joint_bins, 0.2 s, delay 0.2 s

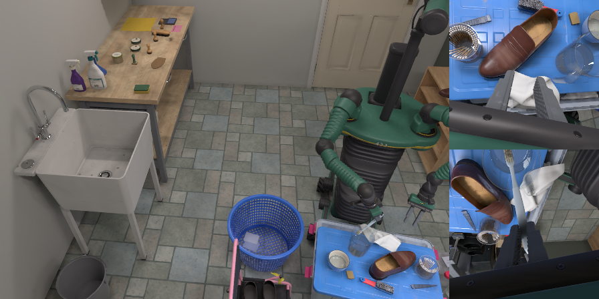R joints 23 117 101 75 88 -82 109, 504 51 735, -22 42 -88, -88 -48 -1, 11. L joints 42 65 26 129 9 -28 129, 438 226 682, 40 -14 -91, -17 -98 7, 32. Torso joints 602. Base. Camera 1723 -317 2215, -68 -24 -70, -33 94 -1

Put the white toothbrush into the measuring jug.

131 128 125 131 130 134 134 0 128 128 128 128 128 128 128 74 128 128 128 128
